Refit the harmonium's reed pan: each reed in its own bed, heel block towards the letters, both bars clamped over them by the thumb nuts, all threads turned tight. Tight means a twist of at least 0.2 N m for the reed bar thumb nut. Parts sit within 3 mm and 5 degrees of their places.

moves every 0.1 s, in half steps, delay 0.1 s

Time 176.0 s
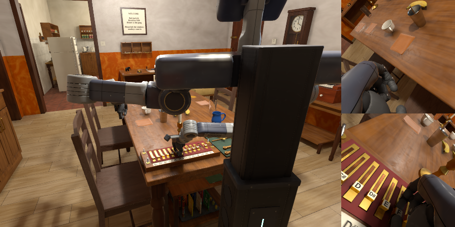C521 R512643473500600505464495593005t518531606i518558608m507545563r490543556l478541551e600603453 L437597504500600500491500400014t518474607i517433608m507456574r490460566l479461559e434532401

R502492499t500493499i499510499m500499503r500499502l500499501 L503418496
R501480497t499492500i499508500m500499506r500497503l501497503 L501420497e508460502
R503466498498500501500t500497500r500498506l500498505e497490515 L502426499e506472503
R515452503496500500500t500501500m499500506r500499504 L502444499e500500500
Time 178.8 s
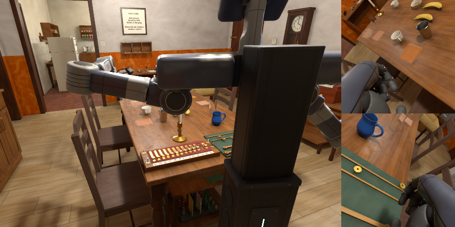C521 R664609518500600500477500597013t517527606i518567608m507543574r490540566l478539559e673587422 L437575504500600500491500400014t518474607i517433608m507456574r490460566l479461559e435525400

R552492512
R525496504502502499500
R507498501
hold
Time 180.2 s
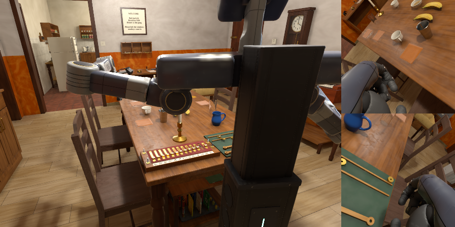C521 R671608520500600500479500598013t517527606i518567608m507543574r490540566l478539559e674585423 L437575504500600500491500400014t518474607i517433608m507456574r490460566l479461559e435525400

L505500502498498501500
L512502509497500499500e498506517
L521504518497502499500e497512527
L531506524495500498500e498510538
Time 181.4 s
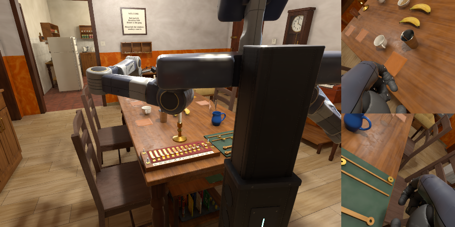C521 R671608520500600500479500598013t517527606i518567608m507543574r490540566l478539559e674585423 L469581526503599485495485401014t518474607i517433608m507456574r490460566l479461559e440534434

L612518545493490504500e548528590
L619518541495488503500e557532590
L622518535495486503500e568534588
Re501500502 L626518528497486504500e576532583
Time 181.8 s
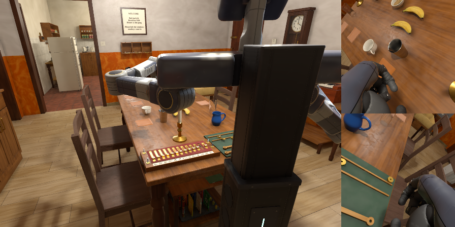C521 R671608520500600500479500598013t517527606i518567608m507543574r490540566l478539559e674585423 L496585536502598480504480402014t518474607i517433608m507456574r490460566l479461559e453541454

Re502502503 L631520521500484504500e584532577
L631518514501482506500e590530567
R499498498 L630518503503482505500e599530562
L628518495505482504500e598534548
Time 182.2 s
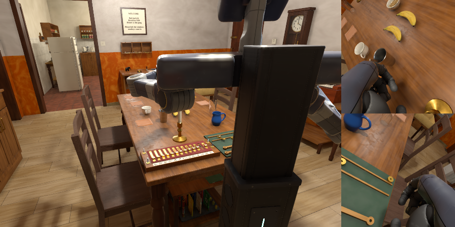C521 R671608520500600500479500598013t517527606i518567608m507543574r490540566l478539559e674585423 L525590539501598481518481404014t518474607i517433608m507456574r490460566l479461559e473548469

L621518487506482503500e600532540
L616518481507482505500e599528530
L610516475509484504500e594524521
L600514470510484501500e587524513
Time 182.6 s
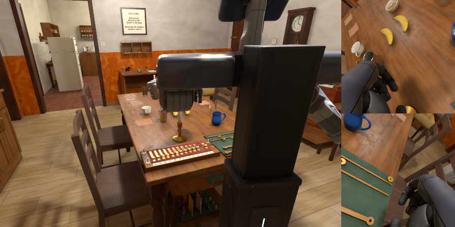C521 R671608520500600500479500598013t517527606i518567608m507543574r490540566l478539559e674585423 L552594536500599486531487406014t518474607i517433608m507456574r490460566l479461559e494554476

L589512466510484501500e581524505
L580512467510486501500e575524499
L571510467510488501500e569518496
L559508467510490501500e559514495
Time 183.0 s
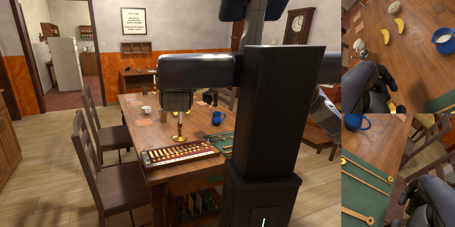C521 R671608520500600500479500598013t517527606i518567608m507543574r490540566l478539559e674585423 L571597530500600494542494409014t518474607i517433608m507456574r490460566l479461559e511559477

L550506470509492500500e549512493
L538506474507494501500e539512492
L526504481504496500500
L516500487504496500500
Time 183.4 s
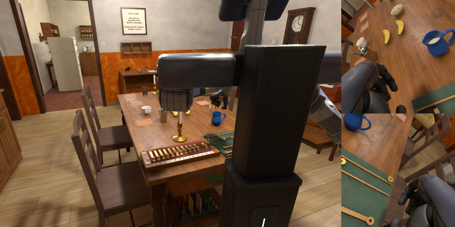C521 R671608520500600500479500598013t517527606i518567608m507543574r490540566l478539559e674585423 L580599525500600499547499412014t518474607i517433608m507456574r490460566l479461559e520562475

L507500492
hold
hold
hold
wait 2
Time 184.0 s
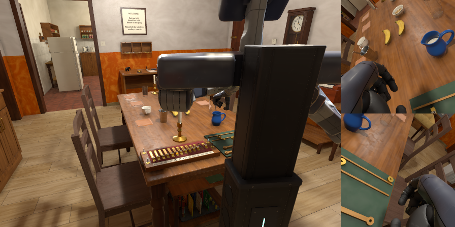C521 R671608520500600500479500598013t517527606i518567608m507543574r490540566l478539559e674585423 L581599524500600500547500412014t518474607i517433608m507456574r490460566l479461559e521562475

L496496497
hold
L496498497
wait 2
L499510498
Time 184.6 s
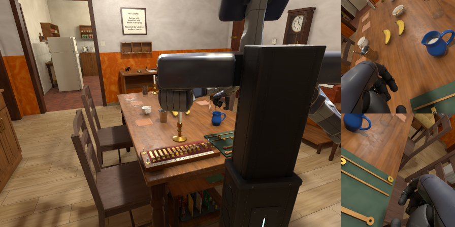C521 R671608520500600500479500598013t517527606i518567608m507543574r490540566l478539559e674585423 L581598524500600500547500412014t518474607i517433608m507456574r490460566l479461559e520562475

L499522498
L498538497
L496552497
L496562497
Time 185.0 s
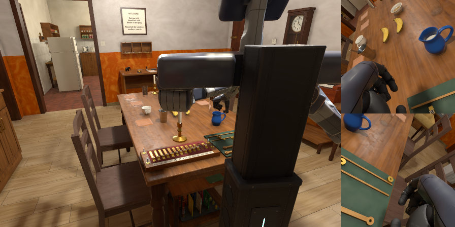C521 R671608520500600500479500598013t517527606i518567608m507543574r490540566l478539559e674585423 L581605524500600500547500412014t518474607i517433608m507456574r490460566l479461559e520564474

L499564498499500498500
L499566498
L498566497
L498564497e504522491
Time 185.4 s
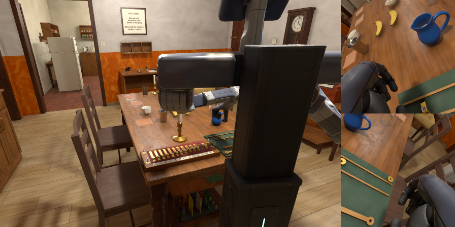C521 R671608520500600500479500598013t517527606i518567608m507543574r490540566l478539559e674585423 L581622524500600499547499412014t518474607i517433608m507456574r490460566l479461559e520573471

L499564498e506518490
L497562499e508520489
L496556497
L498542497
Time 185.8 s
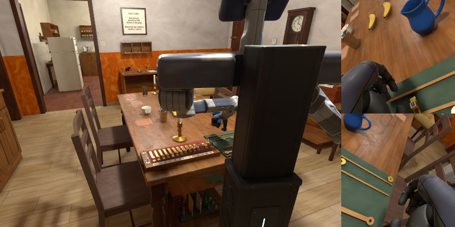C521 R671608520500600500479500598013t517527606i518567608m507543574r490540566l478539559e674585423 L581635524500600499547499412014t518474607i517433608m507456574r490460566l479461559e521577469

L498526497
L499510498
L499502498
hold
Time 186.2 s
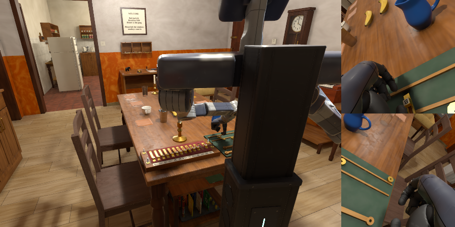C521 R671608520500600500479500598013t517527606i518567608m507543574r490540566l478539559e674585423 L581640524500600500547499412014t518474607i517433608m507456574r490460566l479461559e522579468

hold
L496512497t500499499i500501500
L496524497
L497530499t500496499i500503499m500500499r500500499
L497528499500502500500t500498500i500502500m499500500r500500501
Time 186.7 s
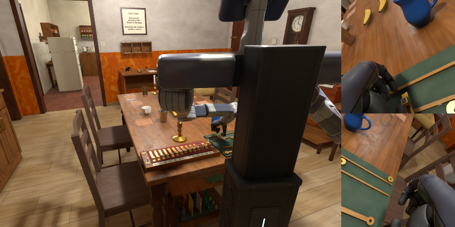C521 R671608520500600500479500598013t517527606i518567608m507543574r490540566l478539559e674585423 L581644524500600500547499412013t518473606i518433608m507456574r490460566l479461559e523581467

L498520497t500498499i500502499m500500499r500500499
L498510497t500499501i500502501m500500501r500500501
L498506497t500497501i501504501
L497504499
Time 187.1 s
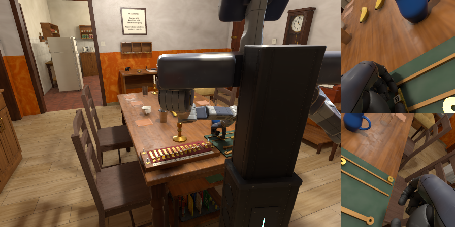C521 R671608520500600500479500598013t517527606i518567608m507543574r490540566l478539559e674585423 L581647524500600499546499411008t517470605i518436608m506457574r490460566l479461559e523582466

Lt500497501i500505500
Li500505500
Lt500498501i500505500
Lt501504501i501505500
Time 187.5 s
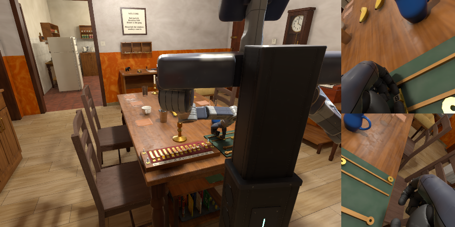C521 R671608520500600500479500598013t517527606i518567608m507543574r490540566l478539559e674585423 L581647524500600499546499411002t517466605i518441608m506457575r490460566l479461559e523582466

Lt501500500i501503498m500500499r500500499
Lt501496498i501506495m500500497r500500497l500500498
Lt501491497i501507495
Lm500500497r500500497l501500497
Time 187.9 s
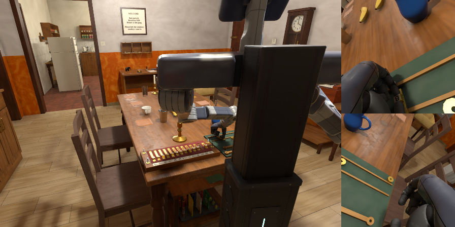C521 R671608520500600500479500598013t517527606i518567608m507543574r490540566l478539559e674585423 L581647524500600499546499411001t518466605i518443608m507456573r490460565l479461558e523582466

L496498497t501492497i502509495m500500497r500500497
L496492497i502510495m500500497r500500497l501499498
L496476497m500500497r500500497l500500498
L496456497
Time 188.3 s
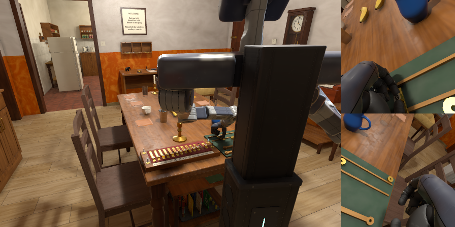C521 R671608520500600500479500598013t517527606i518567608m507543574r490540566l478539559e674585423 L581646524500600499547499412001t518466606i519443608m507456569r490460561l479460555e522581466

L498442497502504499500m500500497r500500497l500500498e484478516
L494436494502512499500
L488448486502530499500m500500497r500499497l500499498
L479466479502550499500
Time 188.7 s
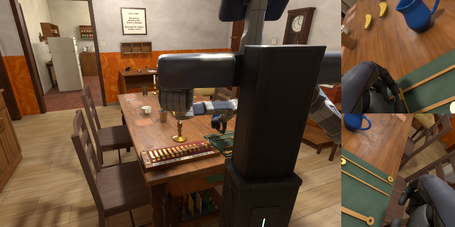C521 R671608520500600500479500598013t517527606i518567608m507543574r490540566l478539559e674585423 L580634523501600500540500408001t518466606i519443608m507456566r491460559l479460553e514579469

L473484472501568497500m500500497l500499499e396510494
L469494465502580495500m500499498r499499499l500499499e383510483
L468498463502586495500e384506473
L468498463500586496500e394494470
